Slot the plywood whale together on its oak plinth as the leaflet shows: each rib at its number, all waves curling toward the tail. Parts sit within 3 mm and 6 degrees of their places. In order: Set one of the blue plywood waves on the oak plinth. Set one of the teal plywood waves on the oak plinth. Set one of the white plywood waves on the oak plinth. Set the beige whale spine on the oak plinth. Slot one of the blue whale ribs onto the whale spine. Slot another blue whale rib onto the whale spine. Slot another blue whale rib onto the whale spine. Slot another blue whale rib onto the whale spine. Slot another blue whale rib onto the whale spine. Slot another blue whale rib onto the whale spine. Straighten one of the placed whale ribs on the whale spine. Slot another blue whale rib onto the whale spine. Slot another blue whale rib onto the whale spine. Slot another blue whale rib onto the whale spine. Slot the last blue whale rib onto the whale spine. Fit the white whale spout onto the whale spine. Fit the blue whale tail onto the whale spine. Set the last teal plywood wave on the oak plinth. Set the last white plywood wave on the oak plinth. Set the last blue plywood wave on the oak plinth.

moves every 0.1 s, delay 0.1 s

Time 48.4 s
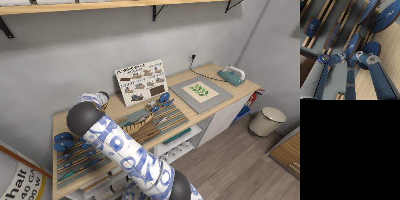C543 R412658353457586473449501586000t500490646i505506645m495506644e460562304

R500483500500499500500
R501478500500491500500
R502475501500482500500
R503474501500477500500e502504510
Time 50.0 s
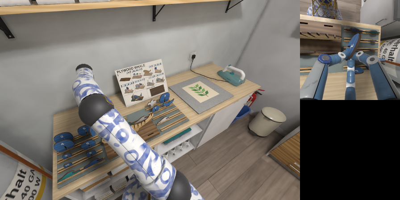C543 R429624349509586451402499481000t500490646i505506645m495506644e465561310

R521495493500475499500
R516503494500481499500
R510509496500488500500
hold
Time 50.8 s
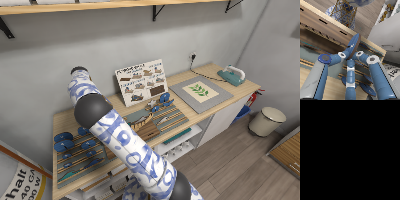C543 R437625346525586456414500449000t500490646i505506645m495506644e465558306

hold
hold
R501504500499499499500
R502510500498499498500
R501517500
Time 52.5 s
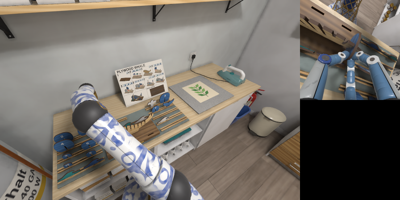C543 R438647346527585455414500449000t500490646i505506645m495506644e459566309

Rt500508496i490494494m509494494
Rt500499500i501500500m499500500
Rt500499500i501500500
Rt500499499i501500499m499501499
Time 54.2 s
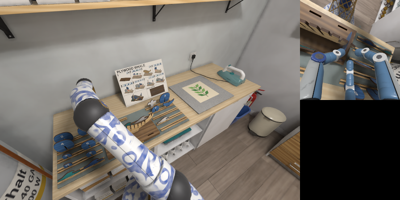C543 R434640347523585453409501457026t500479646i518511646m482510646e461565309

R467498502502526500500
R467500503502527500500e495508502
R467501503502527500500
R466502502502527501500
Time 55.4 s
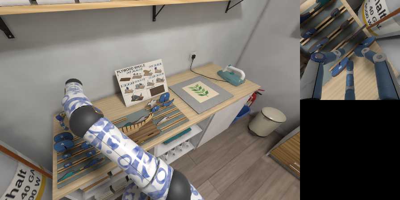C543 R391643349473590465425503566026t500479646i518511646m482510646e455571307

R475510502502520501500e492505488
R484511501501513501500
R492507501501507500500
R498502500501503500500
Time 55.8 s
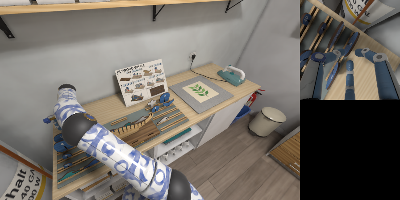C543 R379647350465591477448502585026t500479646i518511646m482510646e451574302

hold
hold
R501506499t500502500i499499500m502499500
R501511499t500505500i497497500m504498500
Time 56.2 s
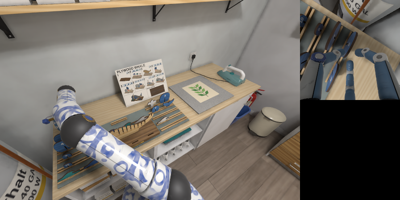C543 R379647350464591478449501586026t500479646i518511646m482510646e451574302

R501513499500501500500
R501512500t500505500i496498500m504498500
Rt500505500i496498500m504498500
R500502500t500505500i496498500m504498500
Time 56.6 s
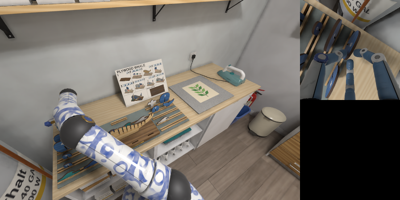C543 R380653350464591478450501586016t500485646i515508646m486508646e450575301

Rt500505500i496498500m504498500
Rt500499500i496498500m504497500
Rt500499500i496497500m499500500
Ri495497500
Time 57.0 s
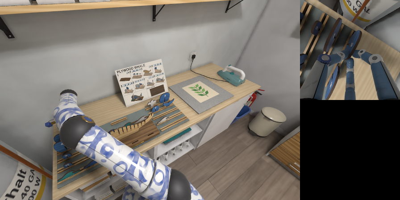C543 R379653350464591478450501586009t500486647i511507647m490507647e450575301

Ri498498500
Rt500513493i486491490m516490490
Rt500525484i473483476m530482477
Rt500532477i467479465m535479467
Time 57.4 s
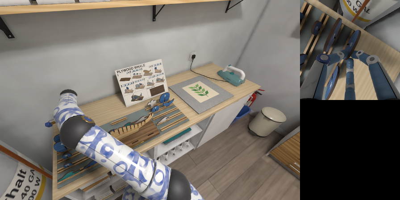C543 R379653350464591478450501586002t500488646i505505645m493505644e450575301

Rm533480468
Rt500530479m532480468
R500498500
R500491500
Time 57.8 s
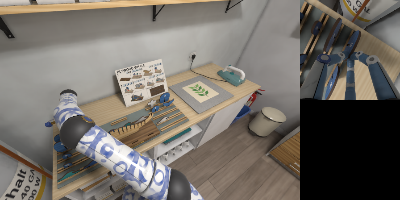C543 R379653350464591478450501586000t500489645i505504645m495505644e450575301

R502482500
R508470500500499500500
R514461500500498500500
R519460500500492500500
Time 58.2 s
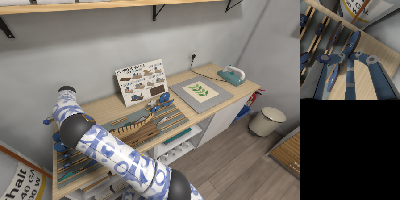C543 R381645350464591478449501586000t500489645i505504645m495505644e452571301

R522463500500485500500e510487505
R524467500500478499500
R525470499499475499500
R528473500499473500500
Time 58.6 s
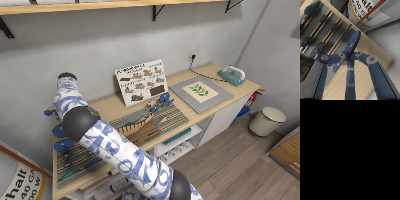C543 R390630350469591472433500575000t500489645i505504645m495505644e457565302

R530474500499472500500
R531477500499473499500
R533481500500473499500
R535484500500472500500
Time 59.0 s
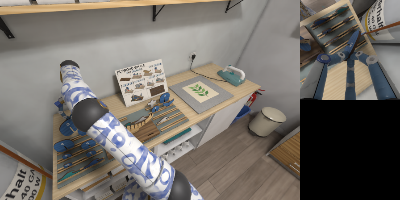C543 R402619350482591462410500544000t500489645i505504645m495505644e462563308

R537486499499472499500
R537490499499473499500e505495500
R538493499499473499500
R538496498499473499500
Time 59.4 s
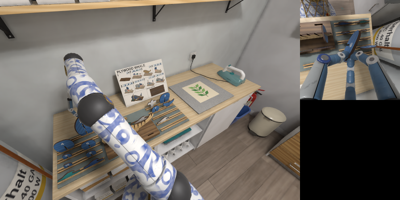C543 R418613350497591458400500506000t500489645i505504645m495505644e465559309

R538500499500472499500
R538505499500472499500
R535509498500473499500
R525513499500480499500
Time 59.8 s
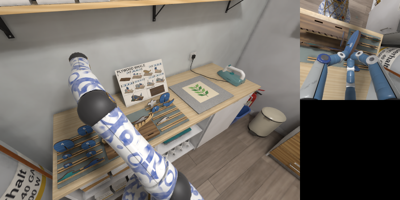C543 R435613350514590460406500467000t500489645i505504645m495505644e469554306

R514514500500489499500
R506509500500495499500
R502503499
hold
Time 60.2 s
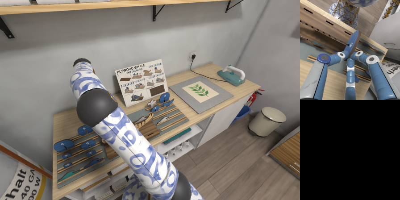C543 R442617349522590462414500450000t500489645i505504645m495505644e471552304

R500500500
hold
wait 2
R501504500501501500500
R501509499501502500500
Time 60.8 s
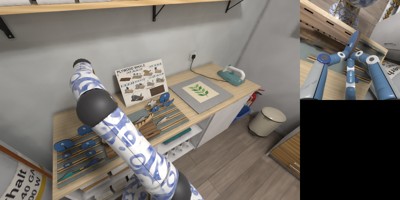C543 R442618349522590463414500449000t500489645i505504645m495505644e471552303

R501515499e495502496
R500520500
R500523500
R500524500
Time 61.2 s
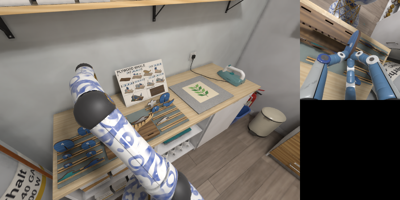C543 R443625349521590463413500451000t500489645i505504645m495505644e468553303

R501524500
R500524500
R500525500
R500524500
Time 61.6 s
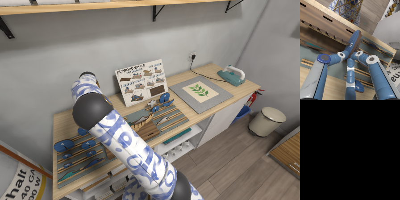C543 R443634349522590463413501451000t500489645i505504645m496505644e467555304

R500520500
R500514500
R500508500
hold
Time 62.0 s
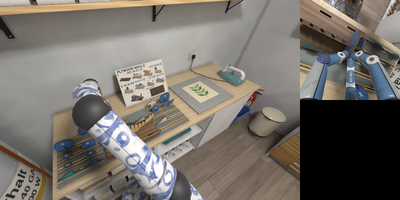C543 R443644349521590463413501451000t500489645i505504645m496505644e465558305

R500500500501500500500
hold
hold
Rt500523486i474484477m525484478
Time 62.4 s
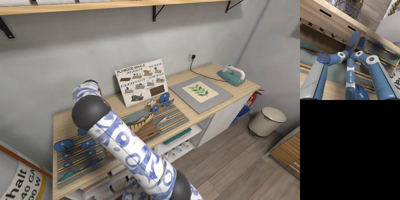C543 R442644349522591464413501451000t500489645i505504645m496505644e465558305

Rt500508496i490494494m509494494
Rt500499500i501500500m499500500
Rt500499500i501500500
Rt500499499i501501499m499501499
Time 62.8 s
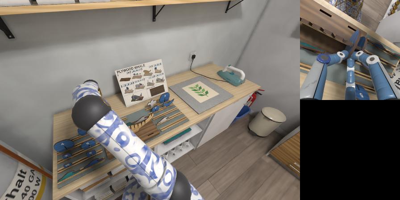C543 R442644349522591464413501451003t500487646i506505645m494505644e465558305

Rt500499499i501501499m499501499
Rt500497500i502501500m498501500
Rt500497500i502501500
Rt500498500m498501500
Rt500500501i505502500m496501501
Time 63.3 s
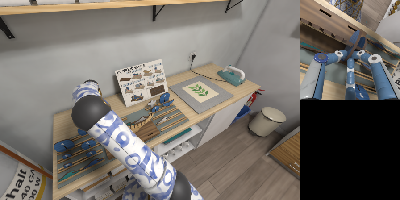C543 R442644349521591464413501451009t500484646i509507645m492507644e465558305

Ri505502501m495501502
Rt500500501m495501502
Ri503501501
R501498500t500499500i502500501m498501501
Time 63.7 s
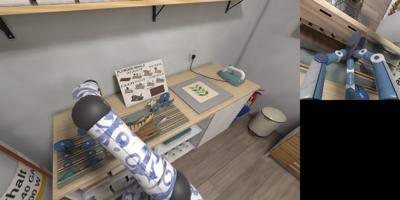C543 R442644349521591464413501451016t500483647i514509646m487508646e465558305

R500491500e500499497
R502483503501501500500t500497500i503501501m497501501e502497496
R513481514504507499500t500496500i503502500m496502500
R526483525508513498500
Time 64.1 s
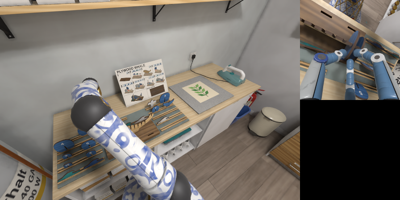C543 R443640350521591464413501451019t500482647i515509647m485509647e465557304

R535488534511517497500i502501500
R538492537512519496500
R539495539512519496500e506498507
R539497539513519496500e504500508
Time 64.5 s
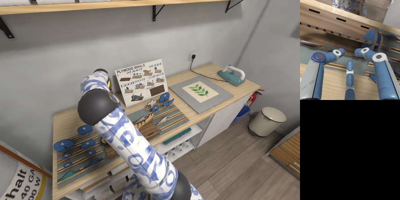C543 R456635363517595473404510474026t500479647i518511647m482511646e470553306

R538499538513519496500e504502509
R538500538513519496500e504504512
R538501539513519496500e503506513
R537502539513519496500e503508515
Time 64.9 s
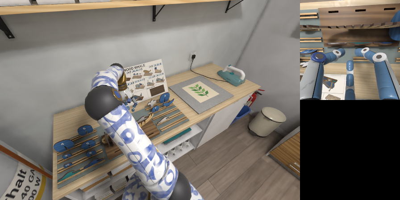C543 R474634383517598487402518508026t500479647i518511647m482511646e473555313

R537503539513519497500e502510516
R538504539513519497500
R538505539513519496500
R537506539514520496500
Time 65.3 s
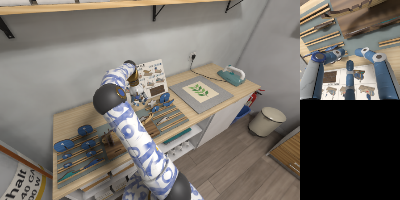C543 R488636398519598498408518535026t500479647i518511647m482511646e474558319

R537507539514519496500
R537508539513519496500e504522523
R537509539513519496500e505525525
R536511538513519496500e507526525
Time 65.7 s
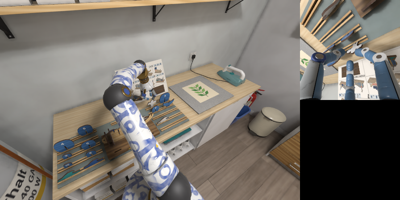C543 R504638415526596510424514563026t500479647i518511647m482511646e476566329

R534512536513518497500e510526524
R531513533512516497500
R522513524509511498500
R512511514506506499500
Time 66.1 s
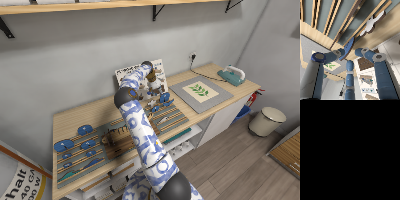C543 R520644432535592519446504584026t500479647i518511647m482511646e481579341

R504507506503503499500
hold
hold
hold
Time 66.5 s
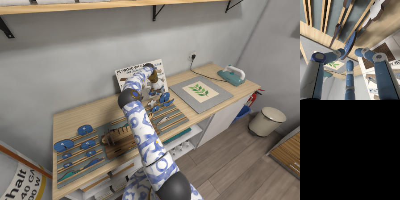C543 R522646434537591520450501586026t500479647i518511647m482511646e482581342

hold
R500508500t500503500i497499500m502499500
R500516500t500505500i495497500m504498500
R500519500t500505500
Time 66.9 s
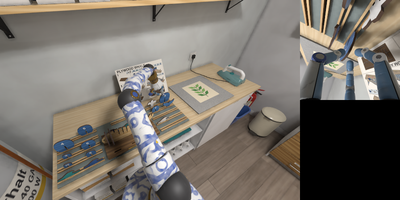C543 R522648434537591521449501586024t500480647i517510647m483510646e481581343

R500517500501500500500t500505500i495497500m504497500
R500510499t500505500i495497500m504497500
Rt500505500i495497500m504497500
R500500500t500505500i495497500m504498500
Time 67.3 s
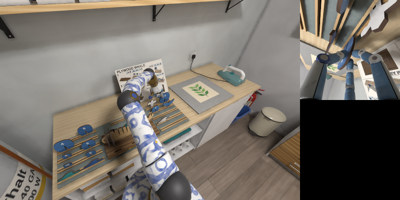C543 R522654434537590521449500586012t500487647i511507647m487507647e480584343

Rt500500499i500499500m505497500
Ri501500499m505497500
Rt500500499m505496499
Rt500507497i492495495m507495495
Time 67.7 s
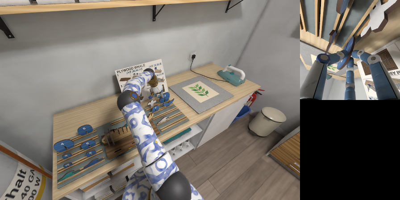C543 R522654434537591521449500586008t500486647i510507647m492505648e480584343

Rt500520490i476486484m521487484
Rt500530480i467480471m531481470
Rt500532477i466479466m533479466
Rm533479465
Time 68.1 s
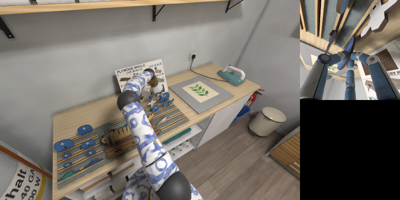C543 R522654434537591521449500586000t500489646i505505644m495505645e480584343

Rt500530478
hold
Re505493500
Re512485501
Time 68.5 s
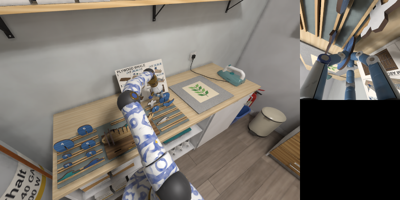C543 R522654434537591521449500586000t500489646i504505644m495505645e481583343

Re517482501
Re518483501
R500499500e519484501
R500496500e518485501
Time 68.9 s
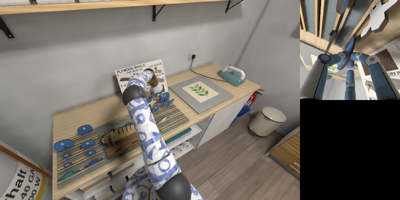C543 R522654434537591521449500586000t500489646i504505644m495505645e486577343

R500488500e513487499
R497480495500498500500
R489476483500491500500
R481474472500485500500
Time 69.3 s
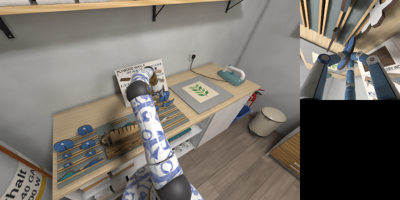C543 R520648431535590524444500583000t500489646i504505644m495505645e491567339

R476474463500482500500
R473475459499480500500
R472476457499479500500
R472477456499479500500
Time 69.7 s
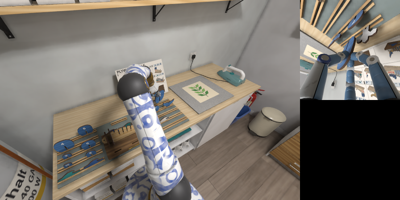C543 R509637415527590533423500563000t500489646i504505644m495505645e491548319

R472478456499479500500
R472479457499479500500
R471480457499479500500
R471481456499478500500
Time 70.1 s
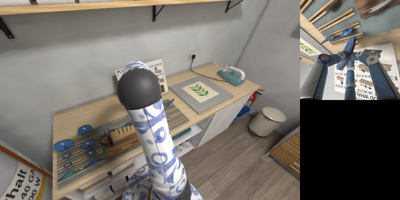C543 R498629399517590540408500540000t500489646i504505644m495505645e497537304

R471481455499478500500
R472482455498479500500
R471484456498479500500
R471486456499479500500
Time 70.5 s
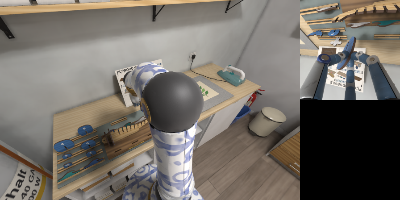C543 R486621379503590542400500508000t500489646i504505644m495505645e512530287

R471487455499479500500
R470488455499479500500
R469491455499479500500
R470495455499479500500e525503491
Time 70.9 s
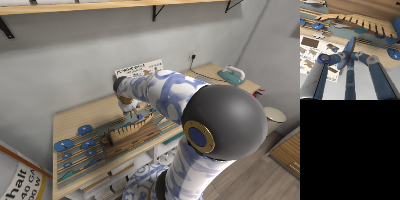C543 R473616360490590542403500477000t500489646i504505644m495505645e526529277

R471500457499479500500e520503496
R476505464499483500500
R484509477498489500500
R491510488498494500500
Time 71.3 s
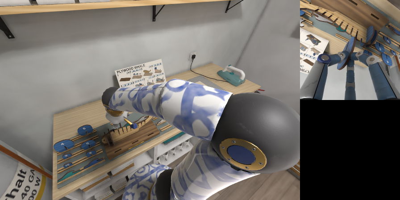C543 R462617343480590538412501452000t500489646i504505644m495505645e535529274

hold
hold
hold
R500500500
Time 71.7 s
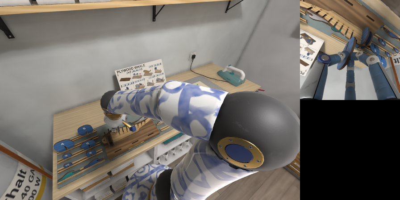C543 R461619342479591536414500449000t500489646i504505644m495505645e534529275

hold
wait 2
R501504500502498501500
R501510500503497501500
R501516499
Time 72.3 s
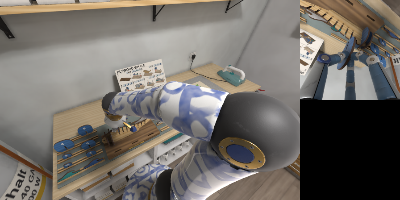C543 R461621342477590537415500447000t500489646i504505644m495505645e534529274

R500521500501499500500
R500524500
R500526500
R500526500
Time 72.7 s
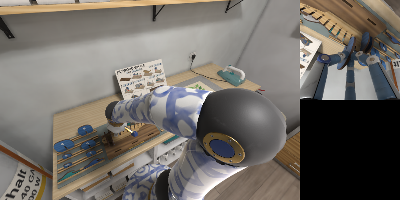C543 R461629341477590538416501446000t500489646i504505644m495505645e530529275

R500526500
R500526500
R500526500
R500522500
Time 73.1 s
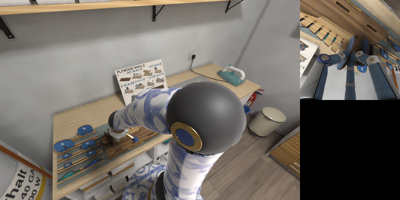C543 R461641342477590538415501447000t500489646i504505644m495505645e521528279

R500516499
R500508499
hold
hold
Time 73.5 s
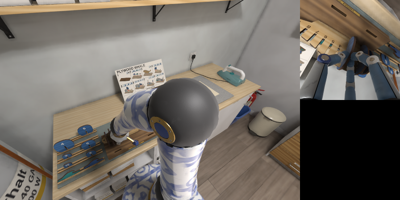C543 R461647341477590538415501447000t500489646i504505644m495504645e515529281

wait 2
Rt500516491i482488486m519488485
Rt500501500i499500500m501500500
Rt500499500i501500500m499500500
Rt500499500i501500500m499500500
Rt500499499i501500499m499500499
Rt500498499i502501499m499501499
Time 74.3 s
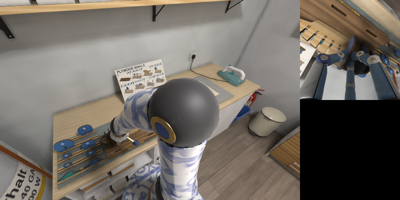C543 R461647341477590538416501447005t500486647i506506645m493506646e515529281

Rt500495500i506502501m494503500
Rt500494500i507502501m493503500
Rt500497501i506502502m494502501
Rt500501500i504501501
